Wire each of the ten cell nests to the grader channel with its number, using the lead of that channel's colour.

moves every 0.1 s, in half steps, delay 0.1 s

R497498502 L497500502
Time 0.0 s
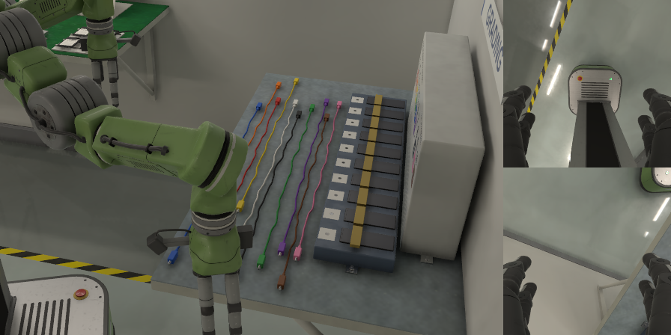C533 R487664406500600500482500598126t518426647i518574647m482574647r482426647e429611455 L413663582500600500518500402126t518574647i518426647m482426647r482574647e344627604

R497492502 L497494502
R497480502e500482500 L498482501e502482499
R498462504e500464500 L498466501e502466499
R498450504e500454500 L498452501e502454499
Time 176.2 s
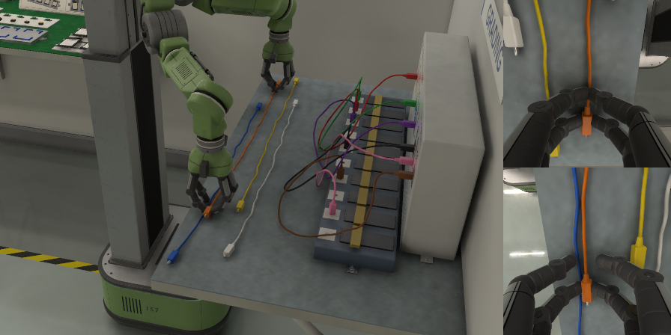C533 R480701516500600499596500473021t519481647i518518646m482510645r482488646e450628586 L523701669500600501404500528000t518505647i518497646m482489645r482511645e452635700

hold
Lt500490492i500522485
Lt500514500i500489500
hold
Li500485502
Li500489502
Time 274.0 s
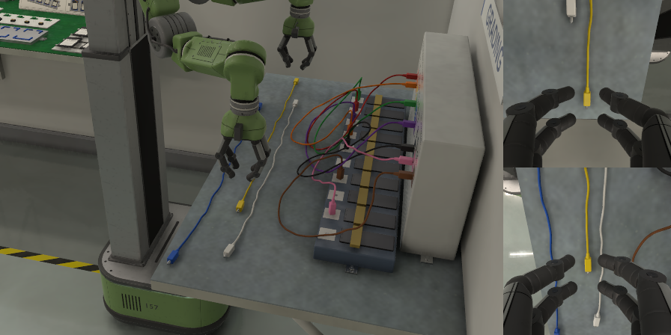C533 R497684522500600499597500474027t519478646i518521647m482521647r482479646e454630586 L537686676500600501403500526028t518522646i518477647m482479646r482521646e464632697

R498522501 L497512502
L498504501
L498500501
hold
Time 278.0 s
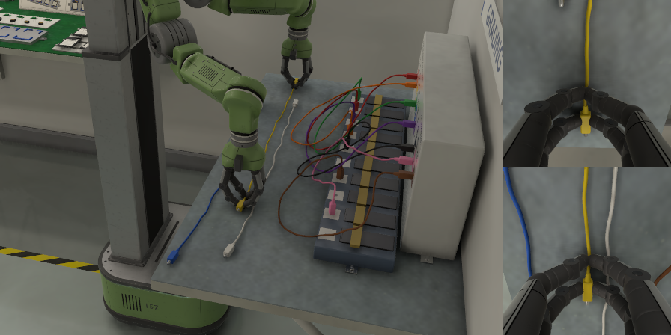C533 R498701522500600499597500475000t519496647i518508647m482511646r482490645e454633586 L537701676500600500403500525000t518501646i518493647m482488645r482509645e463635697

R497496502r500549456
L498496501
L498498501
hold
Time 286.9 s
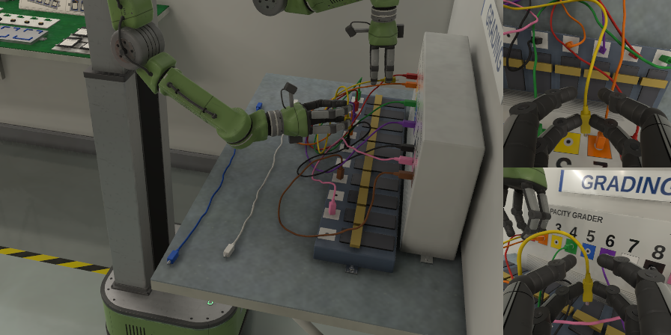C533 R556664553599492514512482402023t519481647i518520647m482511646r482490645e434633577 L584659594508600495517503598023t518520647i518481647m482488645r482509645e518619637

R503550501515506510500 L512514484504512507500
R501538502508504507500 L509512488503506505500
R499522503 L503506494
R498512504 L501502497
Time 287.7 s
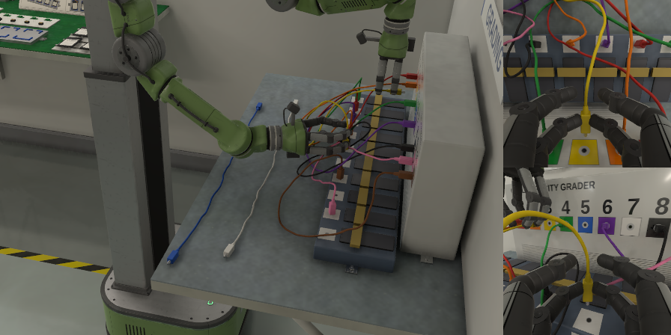C533 R556678553600498508507495400023t519481647i518520647m482511646r482490645e436635575 L588663590501600499527500596023t518520647i518481647m482488645r482509645e524615632

hold
hold
hold
R501498502
hold
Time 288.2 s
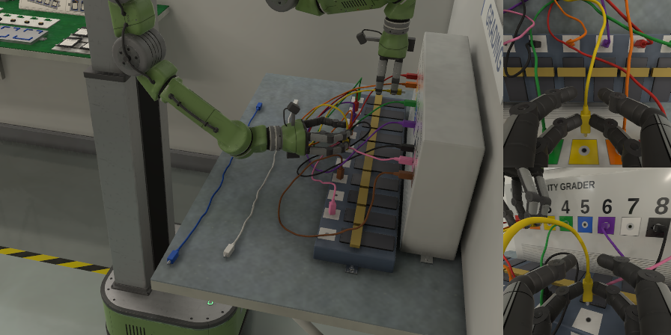C533 R556678553600498508507495400023t519481647i518520647m482511646r482490645e436635575 L588663590501600499527500596023t518520647i518481647m482488645r482509645e524615632

hold
hold
R497510499e515490494 Le502486499
R497522499501498502500e523492492
R497526499e521500493
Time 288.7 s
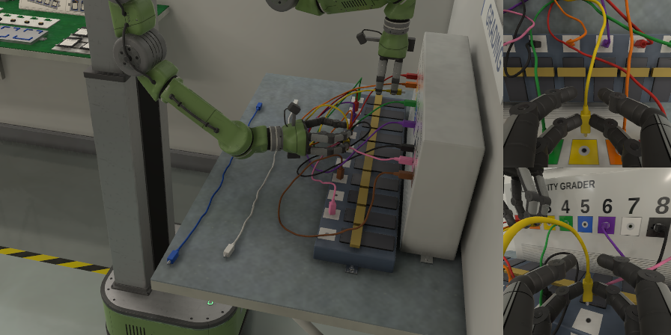C533 R557678553600498508507495400023t519481647i518520647m482511646r482490645e437634574 L588663590501600499527500596023t518520647i518481647m482488645r482509645e524614632

R499526498e515508494
R500520500e513506495
R498518501e510504494
R497512502499500503500e507502496
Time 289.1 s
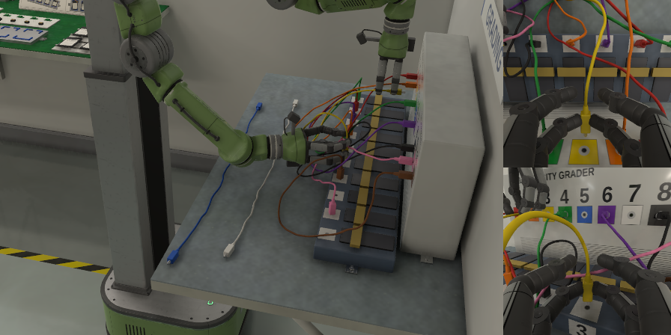C533 R557684553600499508508496400023t519481647i518520647m482511646r482490645e441635573 L588663590501600499527500596023t518520647i518481647m482488645r482509645e524614632

R494512501e503502498
R494514501e503504498
R497518502e505504497
R494522501500500504500e505504497
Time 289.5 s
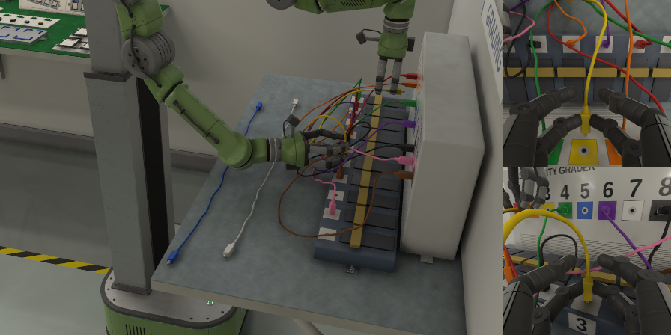C533 R556686552600499509508495400023t519481647i518520647m482511646r482490645e442635572 L587663590501600499527500596023t518520647i518481647m482488645r482509645e524614632

R492526502e503502498
Re502502499
R497516502
hold
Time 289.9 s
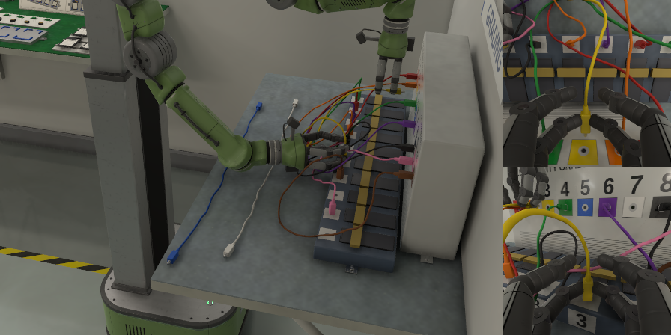C533 R556687552600500509509495401023t519481647i518520647m482511646r482490645e443636572 L587663590501600499527500596023t518520647i518481647m482488645r482509645e524614632

R497516502
R497508502501500502500
R497500502
R498500501502500499500
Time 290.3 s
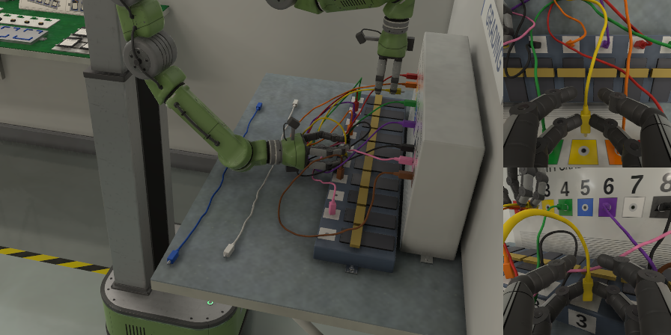C533 R556687553600500509509495400023t519481647i518520647m482511646r482490645e443636572 L587663590501600499527500596023t518520647i518481647m482488645r482509645e524614632

hold
R497500502
hold
Rm500464475r500535476 L500498500
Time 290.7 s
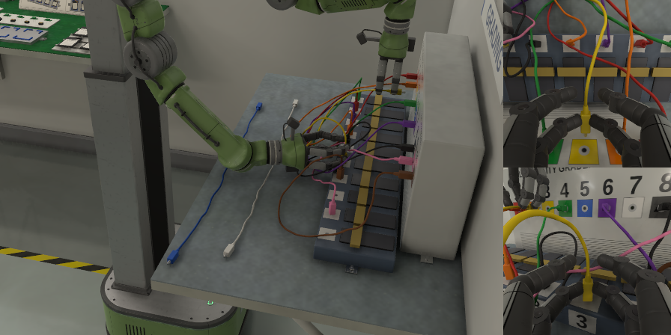C533 R556687552600499509509496400023t519481647i518520647m482511646r482490645e443636572 L588663590501600499527500596023t518520647i518481647m482488645r482509645e524614632

Rt500497500i500502500m500507500r500491501 L508498498501500502500
Rm500516501r500483502 L518498495503500505500
Rt500498500m500517501r500481502 L521498493503500505500
Rm500510501r500489501 L521496493502500503500
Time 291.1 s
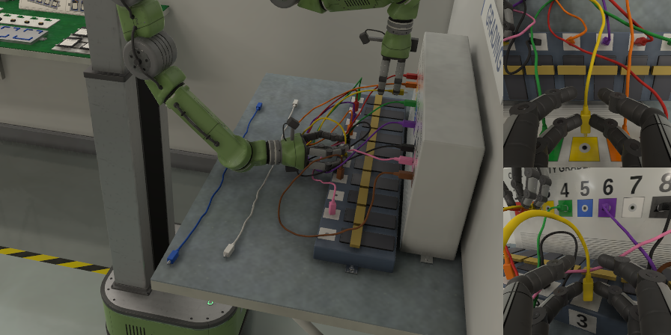C533 R556687553600499509509496400027t519478647i518521647m482517646r482484646e443636572 L590663589499600500527500596023t518520647i518481647m482488645r482509645e526611630

Rm500501500r500501500 L518496495
Rm500497500 L514496497
Rm500496500 L511498499
Rr500502500 L509500500
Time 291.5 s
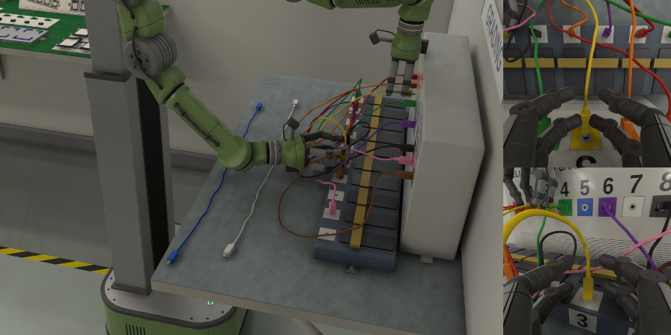C533 R556687553600499509509496400028t519478647i518521647m482525646r482476647e442636572 L594663587497600501527500596023t518520647i518481647m482488645r482509645e531607628

L512498498
L515498498
L519496496
L520496495
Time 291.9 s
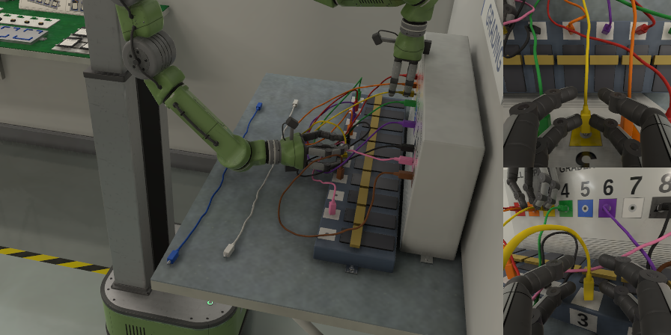C533 R556687553600499509509496400028t519478647i518521647m482522646r482478647e442636572 L595663587497600502528499596023t518520647i518481647m482488645r482509645e533605627

L519498496
hold
L511500499
hold
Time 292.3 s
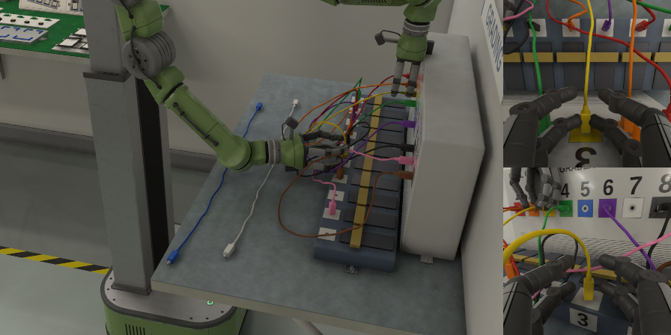C533 R556687553600499509509496400028t519478647i518521647m482522646r482478647e443636572 L597663587497600502528499596023t518520647i518481647m482488645r482509645e534604627

L503498501
L495496503
L495498503
hold
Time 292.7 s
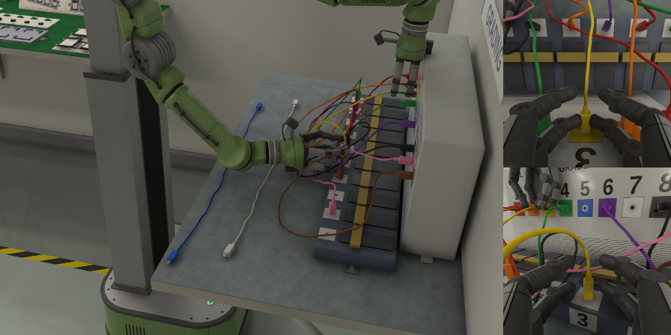C533 R556687553600499509509496400028t519478647i518521647m482522646r482478647e443636572 L596663587497600501527500596023t518520647i518481647m482488645r482509645e533605627

hold
hold
hold
hold
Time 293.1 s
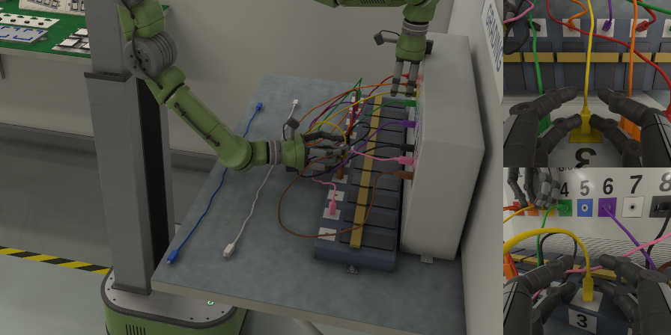C533 R556687552600499509509496400028t519478647i518521647m482522646r482478647e442636572 L596663587497600501527500596023t518520647i518481647m482488645r482509645e533605627

R494498501 Lm500530483r500470482
R487496501 Lm500501500r500499500
R475492500 Lt500501500i500499500m500499500r500501500
R465486499497502499500 L497498502t500502500i500498500m500499500r500501500
R466474492489500497500 L495494503t500503500i500497500m500499499r500501499
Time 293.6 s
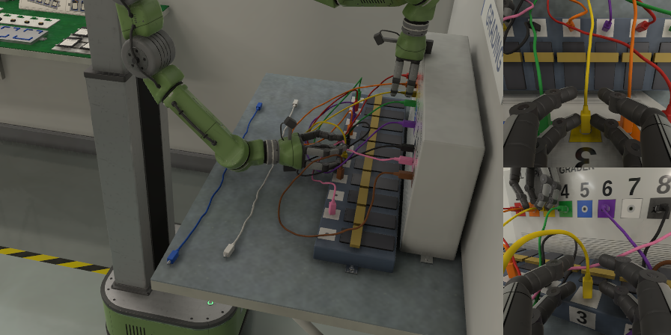C533 R554687552600499509509496400028t519478647i518521647m482522646r482478647e441635573 L596663587497600501527500596024t518520647i518480647m482486646r482511646e533605627

R471460485480498493500 L493488504t500504500i500496500m500499500r500501500
R488442475467492491500 L490478506496498498500t500501500i500498500m500499500r500502500
R505430468457486490500 L484474512494496494500t500499500i500500499m500499500r500501500
R518424462451482491500 L476476523494490490500i500501500m500495500r500507500
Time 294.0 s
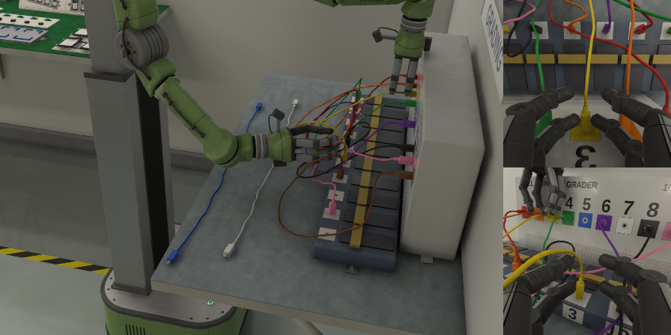C533 R548678549599497511510481402028t519478647i518522647m482522646r482478647e437633579 L595660587498600500527500596031t518524647i518477647m482484646r482513646e531606628

R521424460449482495500 L468480532492484486500r500508500
R516430456447484500500 L457486545489476485500m500496501
R505440449448486506500 L447492560488468486500r500504501
R489458437451492514500 L435496572486460487500
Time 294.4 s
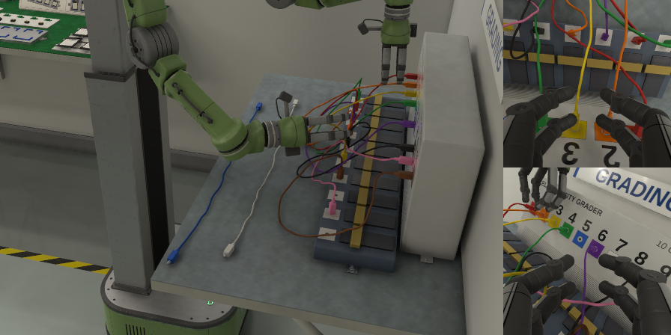C533 R552663540597500525521446418028t519478647i518522647m482522646r482478647e444632577 L589656594508600495516504599028t518522647i518478647m482480646r482520646e520615636

R473478424453498522500 L428500580484456488500m500499500
R454498416458502531500 L428502584485452490500
R443512408462508538500 L427504583487450494500
R439520406468510541500 L431510576488450500500
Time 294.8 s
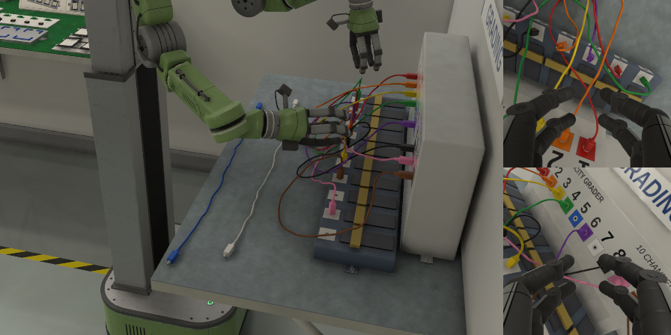C533 R547658524594523524533426442028t519478647i518522647m482522646r482478647e449630574 L575656609521597488485516598028t518522647i518478647m482478647r482522647e500626651

R439522406471508542500 L435520567490452503500
R439524413475508544500 L440534552493454508500
R440528426477508545500 L445544541495456512500
R438532443481506548500 L448552534496458514500
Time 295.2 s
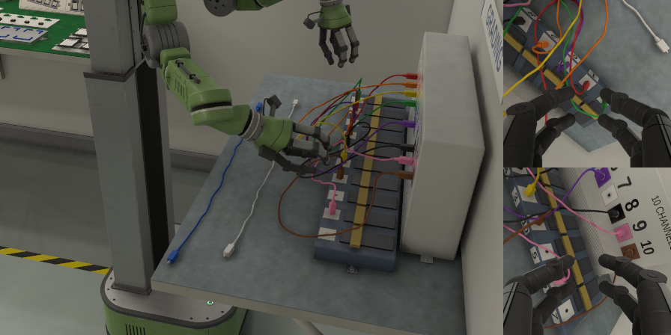C533 R534664504583555510553427456028t519478647i518522647m482522646r482478647e453629569 L561660623524596488452522585028t518522647i518478647m482478647r482522647e481629661

R435536459487504549500 L448556530497460515500
R434540473491504549500 L450558529500460516500
R434542480493504548500 L450558529500458516500
R433542483495502549500 L450558529503458517500
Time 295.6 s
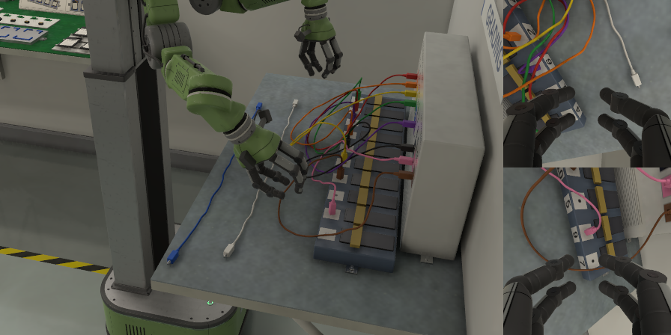C533 R519673493560580500574445462028t519478647i518522647m482522646r482478647e454627565 L550671630516598493426517565028t518522647i518478647m482478647r482522647e471629665

R435542482498502549500 L451556528503460517500
R436544481501504550500 L454552524504462516500
R437546483503504549500 L457548522503466514500
R445538485503502542500 L469538518503474510500
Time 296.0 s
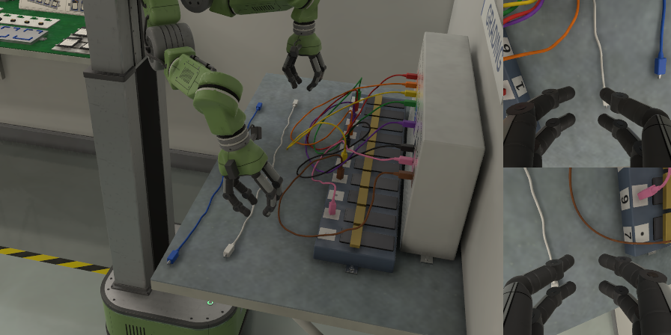C533 R504682488528596497588474460028t519478647i518522647m482522646r482478647e456627561 L539683636506600498408506540028t518522647i518478647m482478647r482522647e465629668

R457530490504502535500 L477526513504482507500
R473520493502502524500 L488512507502490503500
R485510497501500513500
hold
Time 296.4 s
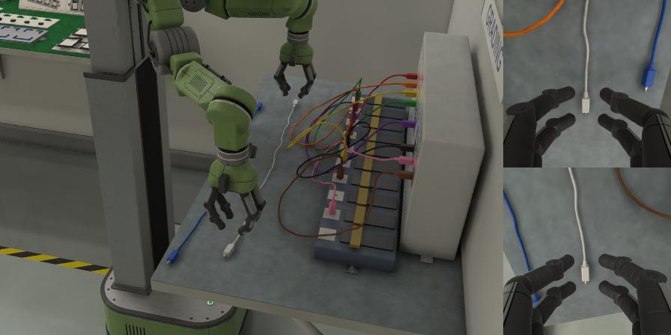C533 R493689485502600499591498458028t519478647i518522647m482522646r482478647e459627555 L534690638500600501403500526028t518522647i518478647m482478647r482522647e463629669

L499500503500500500500
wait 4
R498500501 L500498500
hold
hold
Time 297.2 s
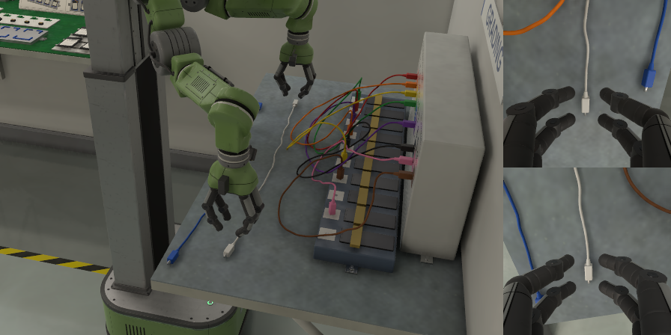C533 R492690485500600499591500459028t519478647i518522647m482522646r482478647e459627555 L534690638500600501403500525028t518522647i518478647m482478647r482522647e463629669

L500500500
hold
hold
R501512502 L499512503
R501526502 L501526502
